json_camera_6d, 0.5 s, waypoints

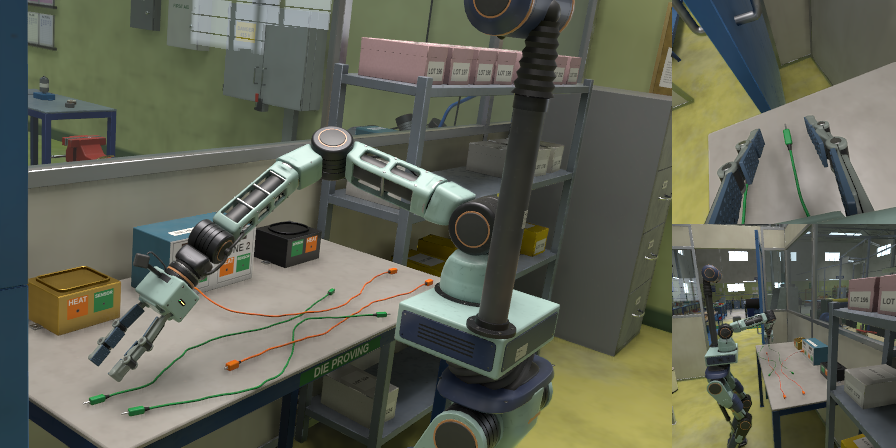R -398 242 1307, -58 74 -33, -71 -26 66, 60. Base. Camera 1515, 11 -96 -27
{"arm": {"position": [-0.398, 0.242, 1.307], "rotation": [-0.406, -0.616, -0.675, -0.707, -0.256, 0.660], "gripper": 0.060}, "base": [0.000, 0.000, 0.000]}

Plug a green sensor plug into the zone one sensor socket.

{"arm": {"position": [-0.405, 0.267, 1.309], "rotation": [-0.407, -0.616, -0.675, -0.705, -0.257, 0.660], "gripper": 0.036}, "base": [0.000, 0.000, 0.000]}
